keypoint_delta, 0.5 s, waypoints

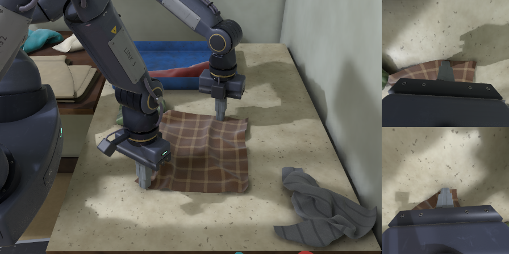R -99 598 619, -2 100 -2, -81 -1 59, 0. L 80 598 875, 0 100 0, 95 0 -33, 0. Base. Camera 611, 0 59 81, 100 0 0

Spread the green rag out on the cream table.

R504503488510499503496499494 L500503500504500499495500503 B500500500
